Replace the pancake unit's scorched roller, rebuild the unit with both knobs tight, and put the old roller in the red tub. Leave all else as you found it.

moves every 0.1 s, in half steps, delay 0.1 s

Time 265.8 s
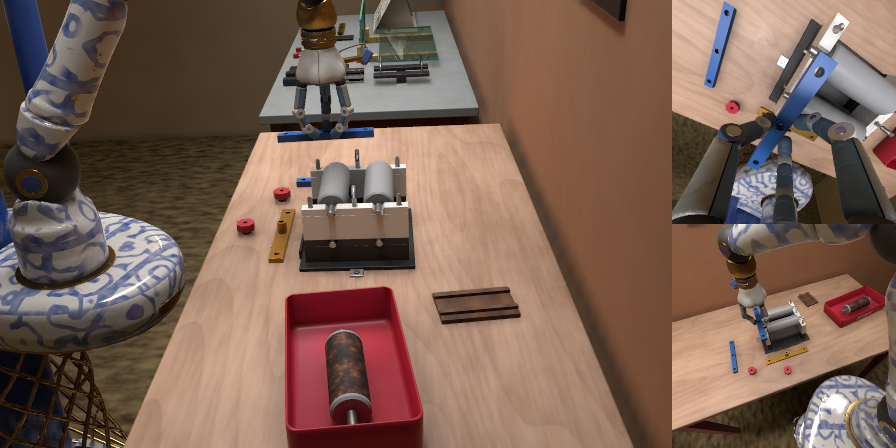C526 R488610564500600501493501400022t500482650i517511647m484511646e419530523

R526494391
R525498392
R524500398
R523504410
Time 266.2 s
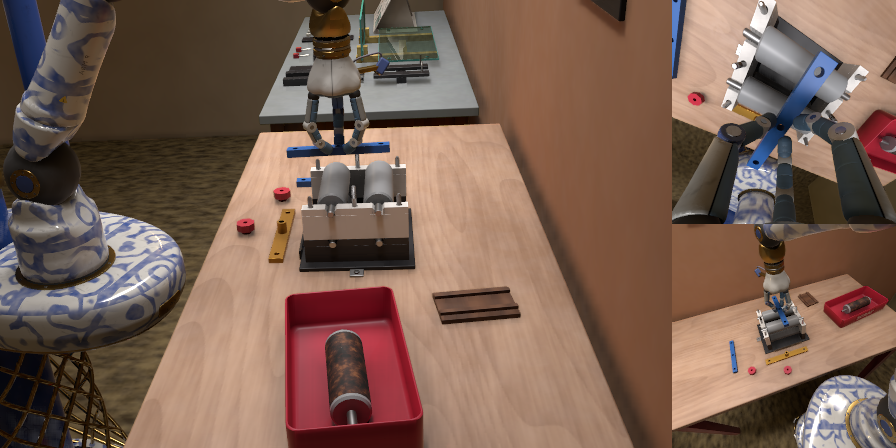C526 R494609541500600501493501400022t500482650i517511647m484511646e418529516

R518508428
R513512451
R506514468
R503512485
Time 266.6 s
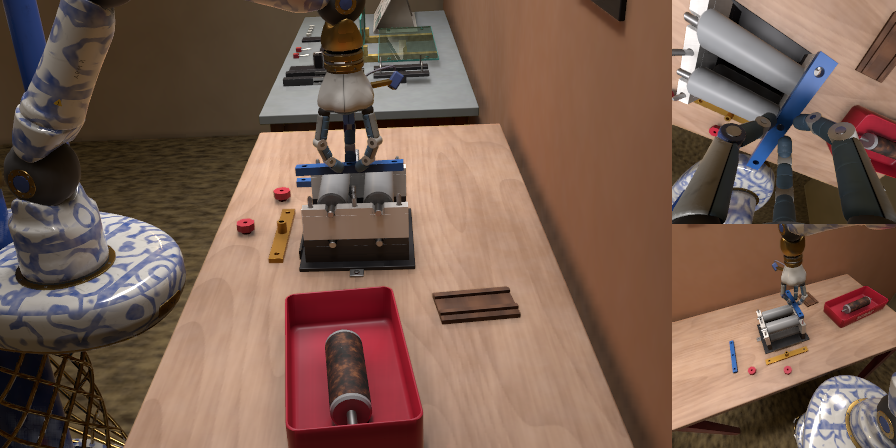C526 R497611528500600501493500400022t500482650i517511647m484511646e419531512

R501506496
hold
hold
hold
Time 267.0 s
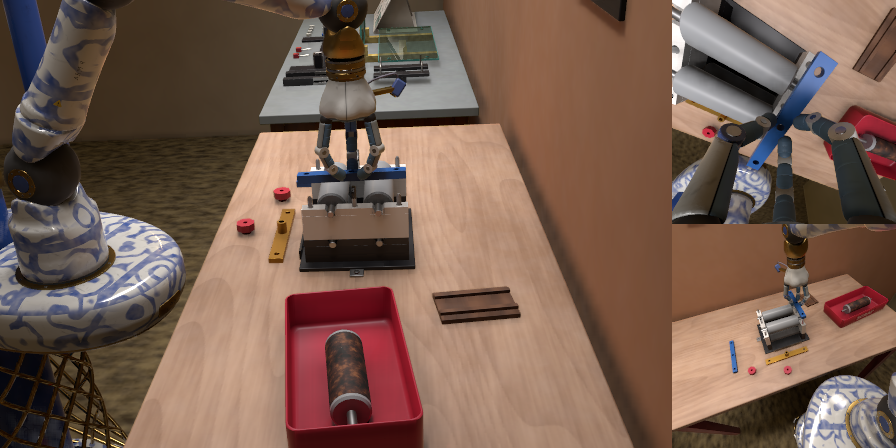C526 R497613526500600500493500400022t500482650i517511647m484511646e419531512

R500500500
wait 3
R502504497504500501500
R503508495511498502500
R503512495511498502500
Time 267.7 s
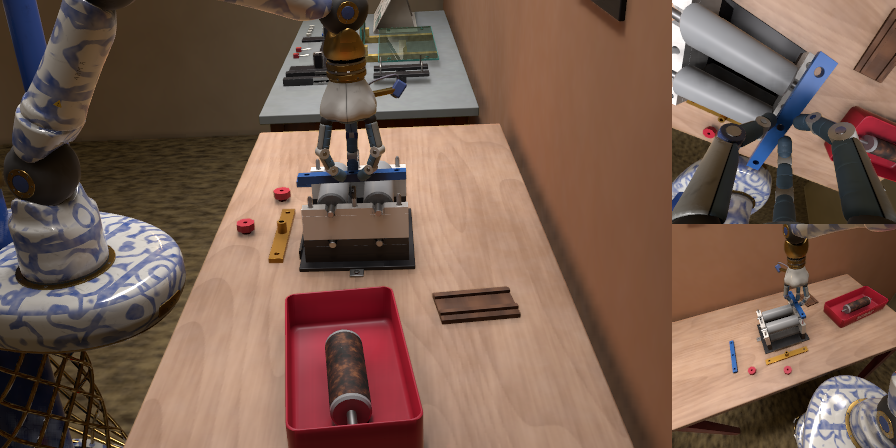C526 R498614526499600504494503400022t500482650i517511647m484511646e420531511

R502514497508498503500
R501514498
R501512498
hold
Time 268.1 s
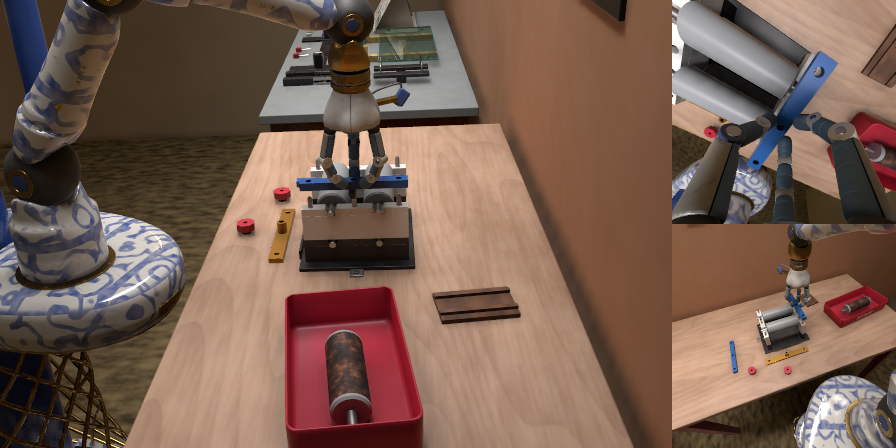C526 R498617526498600507495507400022t500482650i517511647m484511646e422532509

R500502500
R500502500
hold
hold
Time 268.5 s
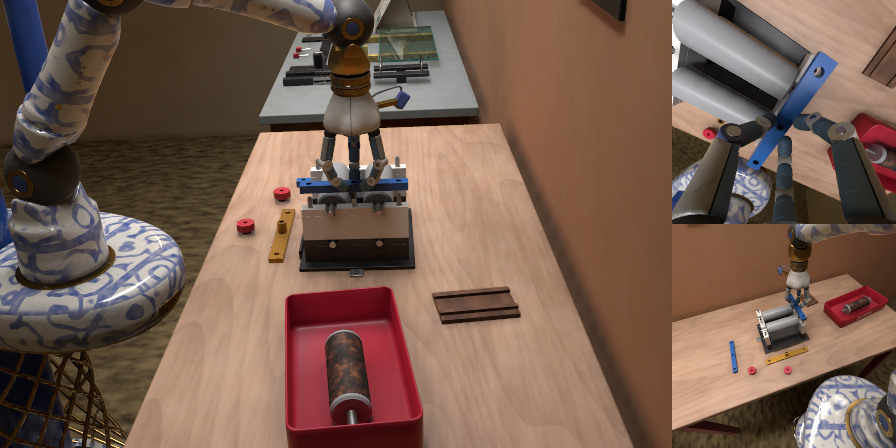C526 R498617526498600507495507400022t500482650i517511647m484511646e422532509

hold
R500506500
R500514500
R498522499
R498526499
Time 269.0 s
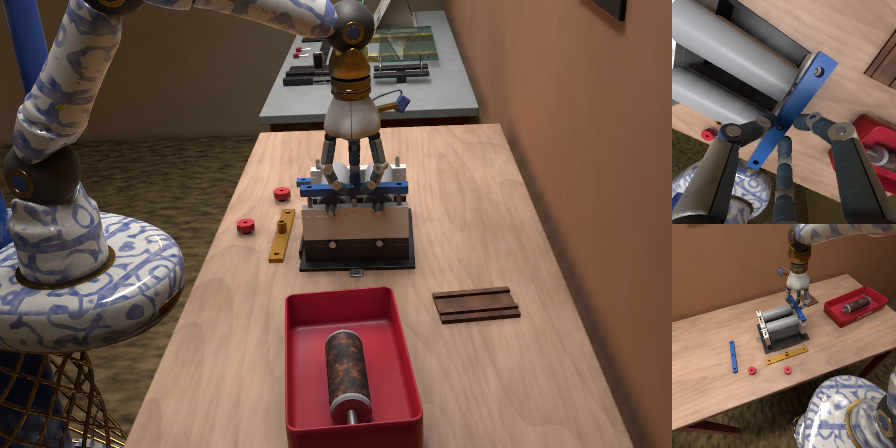C526 R498620526498600507495507400022t500482650i517511647m484511646e422533509

R500526500
R500522500
R500514500
R500506500
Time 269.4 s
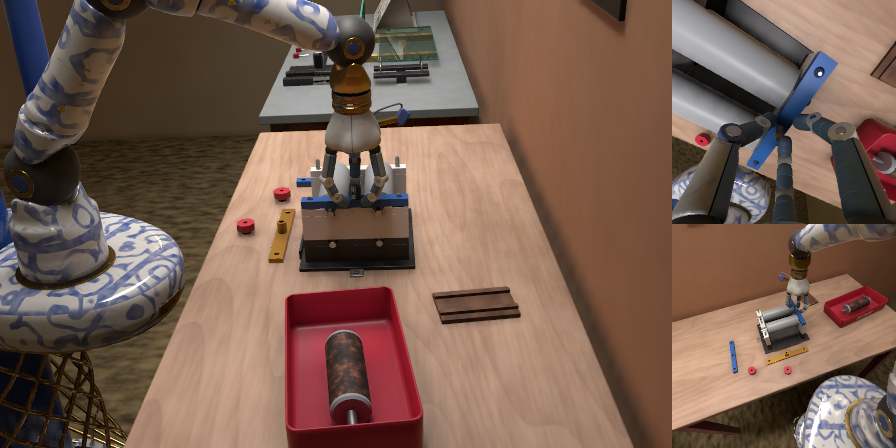C526 R498624526498600507495507400022t500482650i516511647m484511646e424534509

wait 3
Rt500512495i501500500m499500500
R498502499t500501500i499500500m501500500
Rt500499500i501500500m499500500
Rt500497500i502499500m498499500
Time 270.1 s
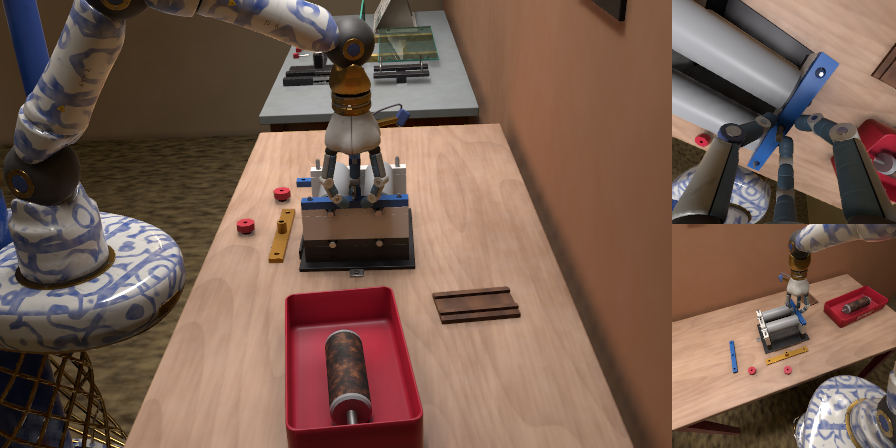C526 R498625526498600507495507400025t500481651i517513647m484513646e424534509

Rm497499500
R500498500t500497499i503500500m496500500
R500488500t500491497i509503500m490503500
R500474500t500486496i515506500m485507500
R500458500t500491498i511505500m489505501
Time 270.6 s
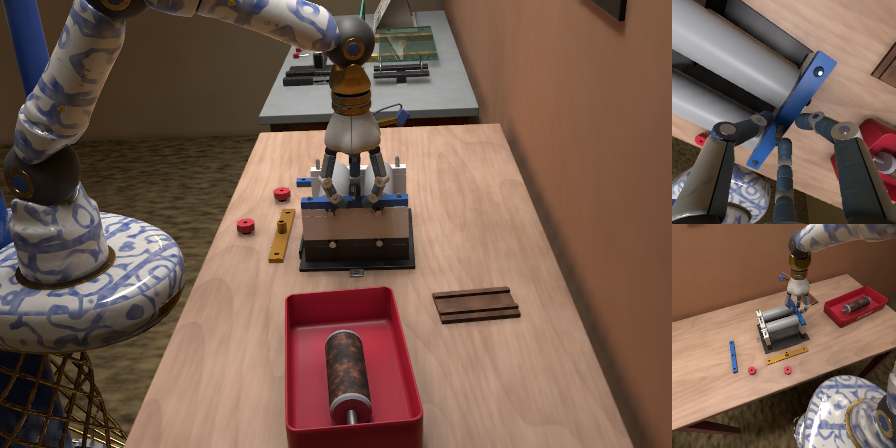C526 R498623526498600507495507400037t500473648i523514647m477514646e423533509

R499448502t500497499i505502500m496502500e485492497
R498452513501488498500t500501500i499499500m501499500
R497464527499472497500t500502500i497498500m503498500
R495476552499446497500i497498500m503498500
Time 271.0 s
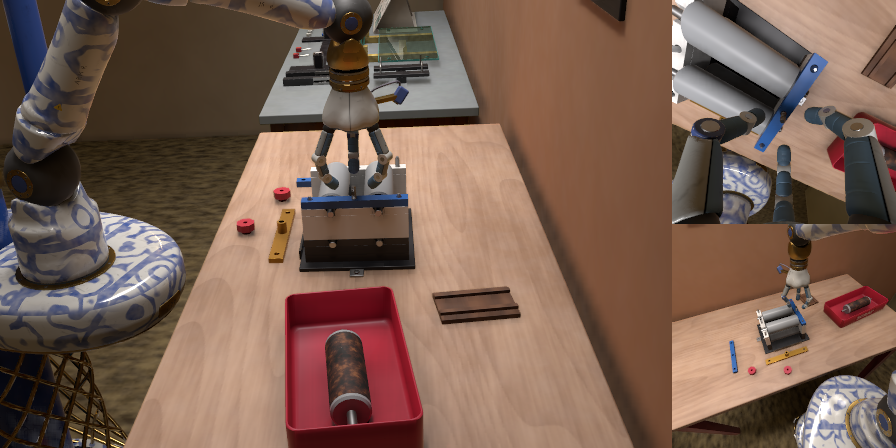C526 R498613527499600507501507400051t500468647i529517647m471517646e420532509

R493484572499424497500
R493490587499412494500
R493494591499406494500
R491498594499402494500
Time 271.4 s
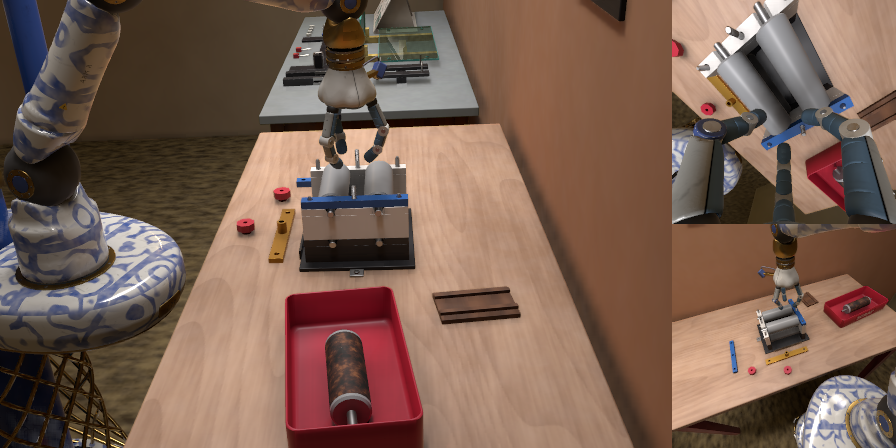C526 R496610543499600505553505415046t500469647i527515647m473515646e422532513

R492502593501402496500
R492502593501404496500e532520514
R492502593501402496500e535524516
R492504593501404496500e537528524
